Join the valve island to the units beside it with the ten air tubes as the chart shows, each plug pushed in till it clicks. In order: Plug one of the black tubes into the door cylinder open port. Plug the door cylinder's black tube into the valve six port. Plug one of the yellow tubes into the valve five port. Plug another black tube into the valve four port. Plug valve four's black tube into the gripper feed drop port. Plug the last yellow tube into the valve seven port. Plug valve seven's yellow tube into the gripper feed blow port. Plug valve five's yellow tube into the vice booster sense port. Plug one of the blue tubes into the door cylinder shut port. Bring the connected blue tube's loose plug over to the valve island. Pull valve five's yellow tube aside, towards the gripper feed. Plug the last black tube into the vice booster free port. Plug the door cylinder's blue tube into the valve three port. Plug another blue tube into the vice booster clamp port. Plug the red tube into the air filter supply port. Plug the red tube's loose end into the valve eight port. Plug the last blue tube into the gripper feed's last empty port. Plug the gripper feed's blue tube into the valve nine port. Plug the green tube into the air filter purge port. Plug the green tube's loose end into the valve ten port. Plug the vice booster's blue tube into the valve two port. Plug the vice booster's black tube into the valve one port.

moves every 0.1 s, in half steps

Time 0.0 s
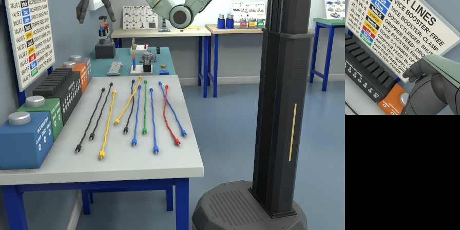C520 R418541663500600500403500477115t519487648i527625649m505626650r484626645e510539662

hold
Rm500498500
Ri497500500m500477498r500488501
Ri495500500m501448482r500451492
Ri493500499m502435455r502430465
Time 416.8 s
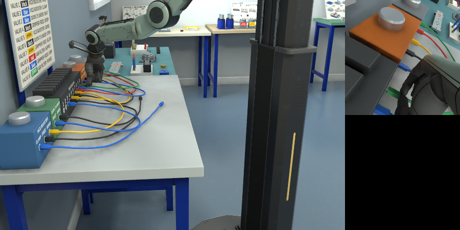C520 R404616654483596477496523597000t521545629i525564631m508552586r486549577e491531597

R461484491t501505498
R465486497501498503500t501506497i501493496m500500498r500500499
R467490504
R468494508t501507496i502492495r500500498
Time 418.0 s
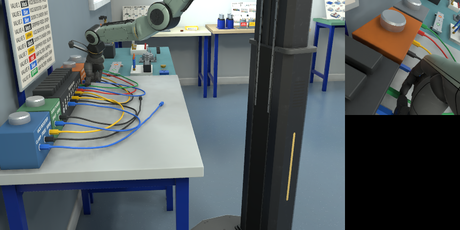C520 R403615654481595477495522597000t523544629i526564632m508552582r486550573e492532596

R504502499r500500499
Rt500508496i500492494m500500501r500500501
Rt500500498i499501496m500499505r500499505
Rt499495500i498509498m499500507r500499506
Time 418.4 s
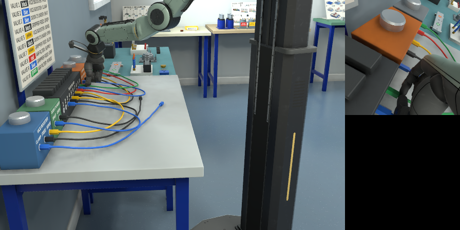C520 R403615654481596477495523597000t523545629i525564631m508553583r486550574e492532597

Rt499494500i498510499m500500503r500499506
Ri498509501m500500503
Ri499503501m500500502
hold
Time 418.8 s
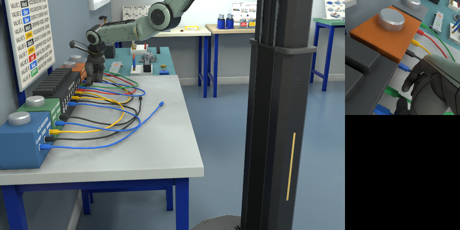C520 R404615654481596477495523597005t522539628i524574630m508552588r486549580e492533597

R501496498
R510478501
R522462503500502500500
R539458496502512501500
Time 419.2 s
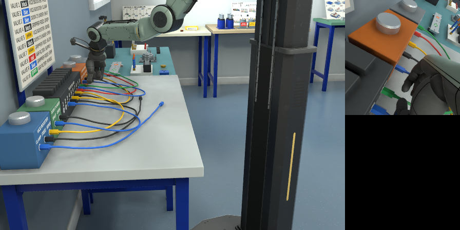C520 R406611655481596477496522597006t522539628i524574631m508553589r486549580e496535595

R551464485502522501500
R563472474502528501500t501498500i500502500
R573482463504532501500t501495500i500504500
R583494458504536499500
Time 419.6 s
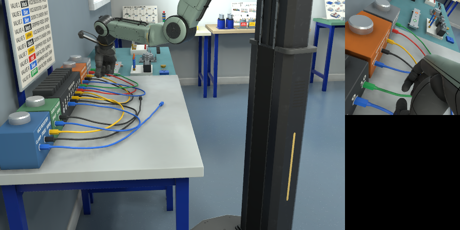C520 R417605651477596483512520597007t522538628i524575631m508553589r486549580e508545587

R584498454504538499500
R585500452504538499500
R585502452503536497500
R583502451503536497500
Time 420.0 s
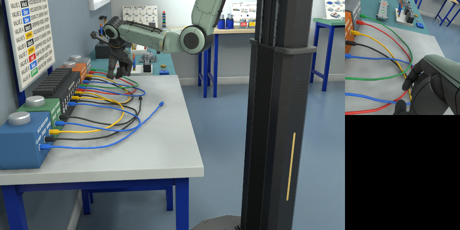C520 R436604641473596494539517591013t523534628i524578631m508553589r486549580e522552577

R583502453503538497500
R583502451503538497500
R583502453505536497500
R583502453505538497500
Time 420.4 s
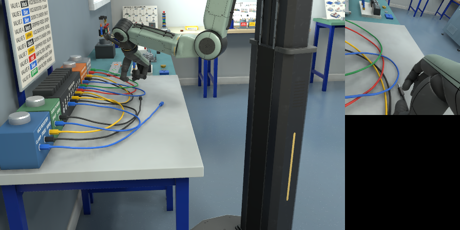C520 R456604631473596506565513575013t523534628i524578631m508553589r486549580e534555570

R583504451503538497500
R583506453501536496500
R583512453501536496500
R578522456504536495500
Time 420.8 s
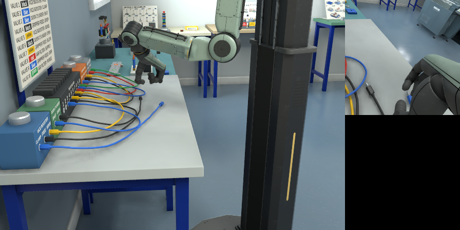C520 R474605621478596516583510554013t523534628i524578631m508553589r486549580e545556565

R567534461503534497500
R552542471501528496500
R533546481499518496500
R516536490
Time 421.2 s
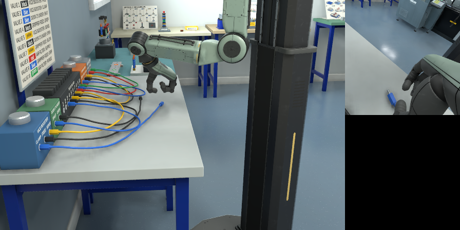C520 R486613615484596522593508537013t523534628i524578631m508553589r486549580e551556563

R505518497499502497500
R502504501
hold
hold
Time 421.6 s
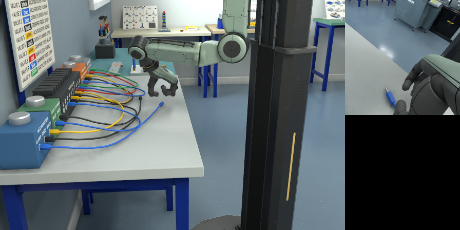C520 R487616614485596522593507536013t523534628i524578631m508553589r486549580e551556563

R499510504500512500500
R497520510500524500500
R496524513500528500500
R496526513500530500500
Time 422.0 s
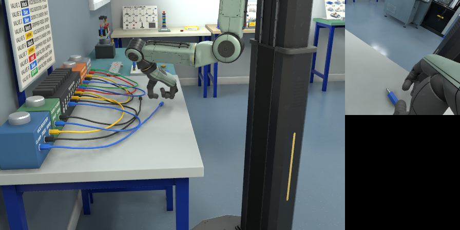C520 R487619616488596524597507522013t523534628i524578631m508553589r486549580e546556565

R496526511500526500500
R499524508500520500500
R501524504
R499524502
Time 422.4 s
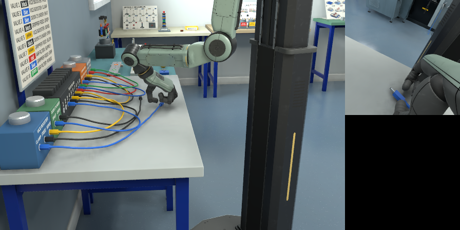C520 R487625618492596526600507507013t523534628i524578631m508553589r486549580e540556567

R500516500500500500500
R500504500
hold
Rt500501500i500498500
Rt499505500i500495500
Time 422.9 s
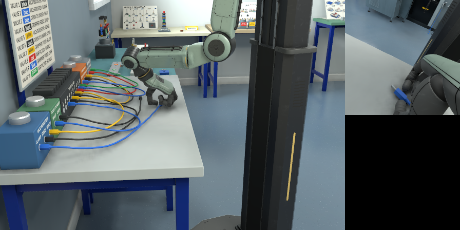C520 R486627618492596526600507507012t523534628i524578631m508553589r486549580e540556567

Ri500495500
Rt500504500i501495500
Ri501495500
Rt500501500i500495500
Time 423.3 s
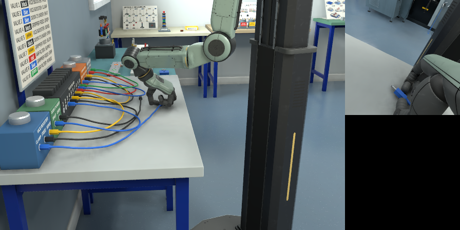C520 R486627618492596526600507507005t522539629i524572631m508553589r486549580e540556567

Rt500502500i500495500
Rt500499500i500499499
Rt501501499i501498498m500500498r500500498
Rt501502498m500500496r500500496
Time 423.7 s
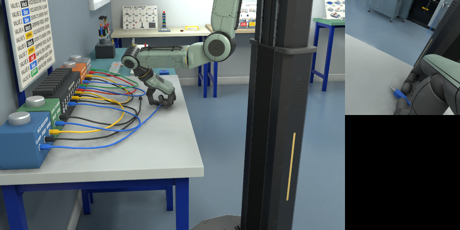C520 R487627618492596526600507507004t522538629i524569630m508553589r486549580e540556567

R500498500t500504498i500496499
R499488496t500504499i500496499m500500496r500500496
R501478492500498500500t500504499i500496499m500500496r500500497
R501474490500488500500t501506498i501495498m500500496r500500497
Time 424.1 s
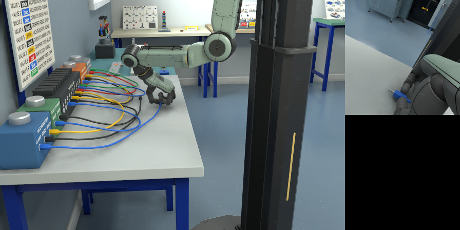C520 R486625617491596526599507508001t522540628i525568630m508553584r486549574e541556567

R503474490500480500500m500500496r500501497
R503472490500476500500t501507498i501494498m500500496r500501497
R503472490500474500500t501506498i501495498r500501497
R501476492500478500500t500504499i500497499m500501497r500501497
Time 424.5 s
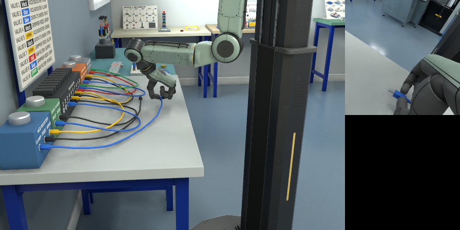C520 R487618615487596523597507525001t522540629i525567631m508553579r486550571e547556565

R502482494500482500500r500501498
R501490496t500503499m500500501r500501500
R500496500r500500501
Rm500499503r500500502
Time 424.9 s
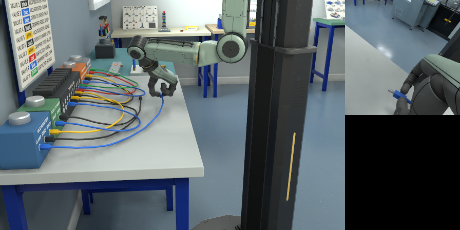C520 R487616614485596522594507533001t522540629i524567631m508553578r486551569e550556564

hold
R499498497500498500500t501504498m500500502r500499502
R497484489502488501500t501507497i501494497m500500501r500500501
R495468477504478501500t502510495i502491495m500501499r500500499
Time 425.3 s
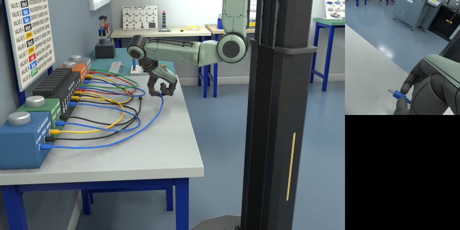C520 R486614613484596522593507536001t522540629i524567631m508553581r486550572e551556563

R487458468503472503500m500501497r500501497
R480458464505468504500t501512495i502489495
R474460462507466504500t502514493i502488493m500500497r500501498
R469462460507466504500t502516492i503486492m500500498
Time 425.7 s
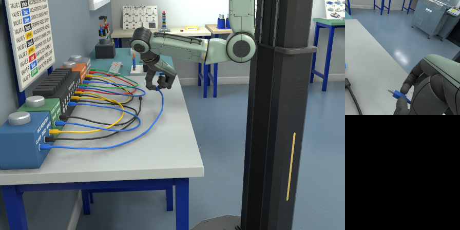C520 R482605606477595522582507557001t522540629i524567631m508554577r486551569e558556563

R461464458506466502500t502517491i503485491r500501499
R455468458505466497500
R445472461506466496500t502518490i503484490
R435476462506466494500m500500501r500499500
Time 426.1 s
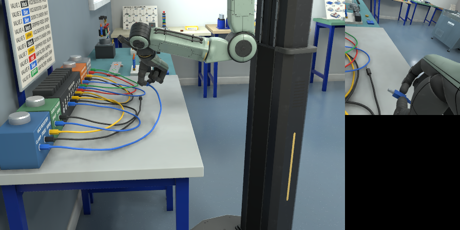C520 R472598596473594520564502576000t522541629i526567631m508554576r486552568e556556565

R423480464508468488500t503518490i502483489
R414486468507470484500t502514493i500487492m500500499r500500499
R407490470506472481500t502510495i500491495
R404494473506472481500
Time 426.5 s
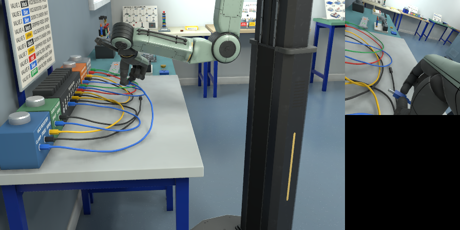C520 R454594589480596520545491589000t522541629i524567631m508554576r486552567e540556563

R407500476507470485500t502512494i502489494
R414506480507468492500t503514492i503487492
R420512482507466498500t502516491i503485491
R425520484506466500500t503518490i503483489
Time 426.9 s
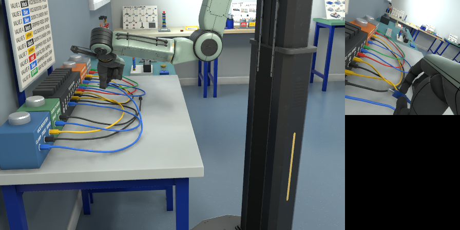C520 R435596584483596521522482596000t523541629i527567632m508554575r486552567e526553559

R431534486506466500500t503520489i502481488
R437548488506464500500t503521488i502481487
R453556491506468500500
R468558496506472502500
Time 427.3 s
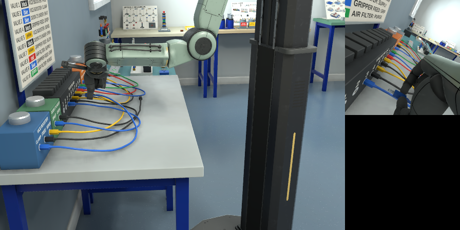C520 R421605582480595522497477597000t522541629i525567632m508554575r486552567e521552558

R477554499503482503500
R485546499
R492526499
hold
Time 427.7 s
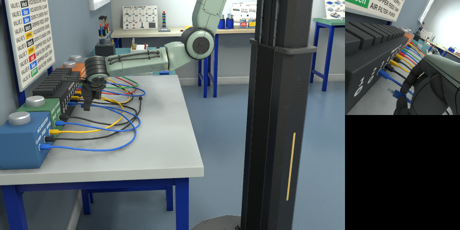C520 R417614581478595522489475596000t522541629i525567632m508554575r486552567e519551558

Rt503519489i503482488
Rt503515492i503486491m500501499
Rt502511494i502490494r500501499
Rt502510495i502491495
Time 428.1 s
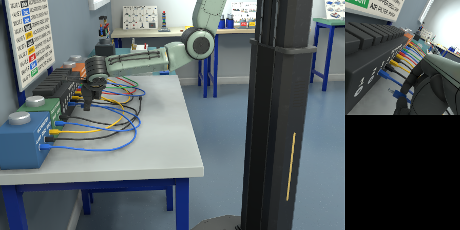C520 R417614581477595522490475596001t522541629i524567632m508555575r486552567e520552558

hold
R490502499m500500501r500499501
R473502498
R463500496499502502500
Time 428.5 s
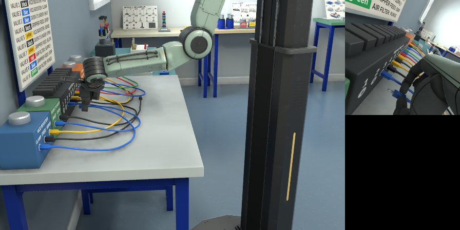C520 R414615581477595522490475596001t523541629i526567632m508555575r486552567e517551557

R463502496t502511494i501489493
R473502498
R489498501t502512494
Rt502513493i501488492
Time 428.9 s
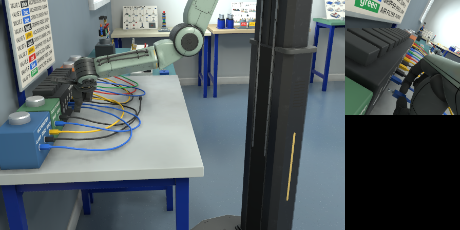C520 R408615581477595522491475596001t523541629i526567632m508555575r486552567e511548556

R502498501
hold
Rt502510495i501491495
hold
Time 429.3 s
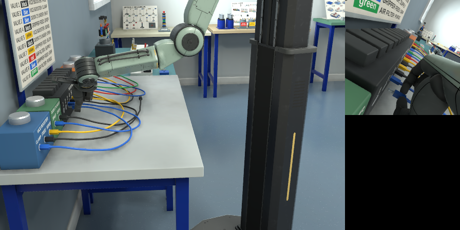C520 R408615581476595522491476597001t523541629i525567631m508555575r486552567e511548556

R496500501
R491500501
R487500502
R487500500
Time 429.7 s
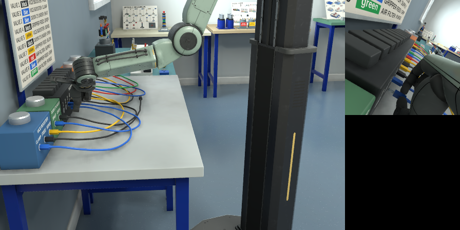C520 R407615581476595522491476597001t523541629i524567632m508555575r486552567e509547556

R487500500
R487500500
R486498498t502512494i502489494
Rt503514493i503487492m500499500
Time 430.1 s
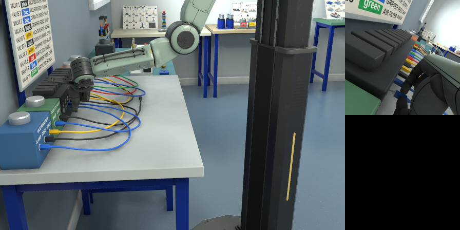C520 R405615581477595522491475597001t522541629i524567632m508555575r486552567e507547556

Rt503516492i503485491
Rt503518490i503483489
R490498497t504520489i502481487
Ri502480486
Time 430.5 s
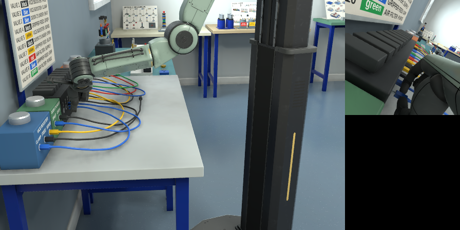C520 R404615581477595522491476597000t521541629i526567632m508554575r486552567e506546556

Ri503480487
hold
hold
R492502499
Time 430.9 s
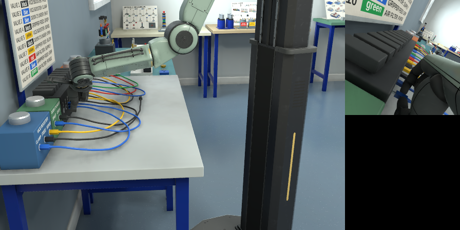C520 R404615581476595522491476597000t521541629i525567632m508554575r486552567e506546556

R488502498t504516492i503485491
R490500499t502506497i501494497
Rt500499500i501500500
Ri500501500
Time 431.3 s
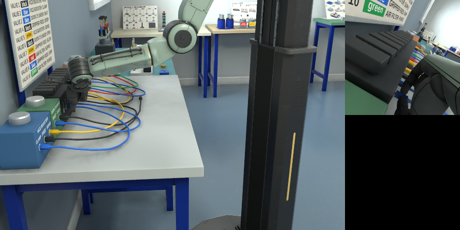C520 R403615581476595522491475597000t521541629i524567632m508554575r486552567e505546556

Rt500499500
Rt501499500i500502500
Rt501497500i500503500
Rt501493500i499509499m500499504r500499503
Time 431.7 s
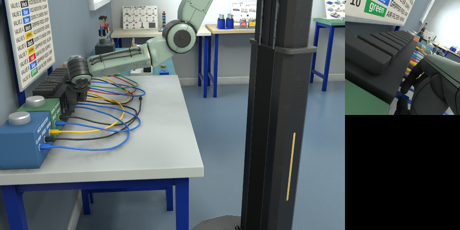C520 R403615581476595522491476597003t521539629i525569632m508554575r486552567e504545555

Rt501493500m500499507r500499506
Rt500497500i499504499m500501508r500499506
R503500499t500502500m500500507r500499507
R521502499501506498500m500500507r500499506
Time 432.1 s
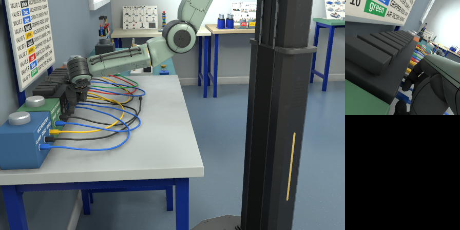C520 R403615581476595522491476597012t522534629i523576631m508554584r486550574e505546555

R538502500499510496500t500503500m500499505r500498505
R527502500499508497500r500499503
Rm500500502
R500500500r500500501
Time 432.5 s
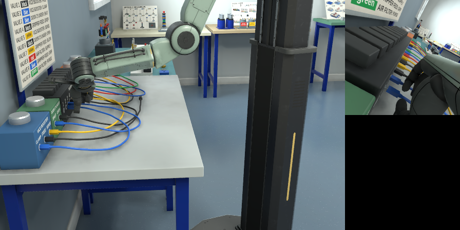C520 R408615581479595522495476597009t522537629i523576631m508552589r486549579e507547556

Ri500498500
Rt500503500i500495500
Rt500504500
Ri500495500
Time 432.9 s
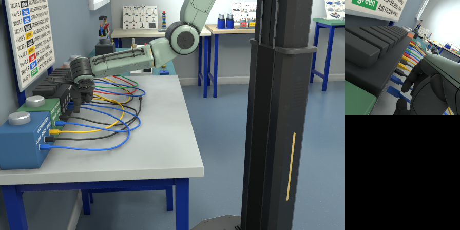C520 R408615581479595522495476597004t522539629i524572631m508553590r486549580e507547556

Ri500495500
Rt500502500i500495500
Rt500503500i501495500
Rt500504500i501495500
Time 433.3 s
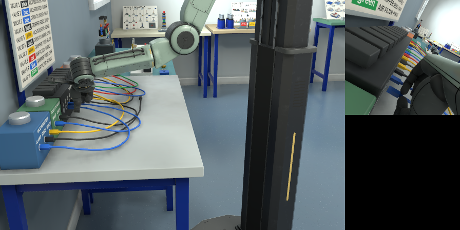C520 R408615581479595522495476597000t522542629i525567631m508553590r486549580e507547556

Rt500504500i500495500
Rt500504500i500499500
Rt501504498i501495497m500500499
Rt501505497m500500498r500500498
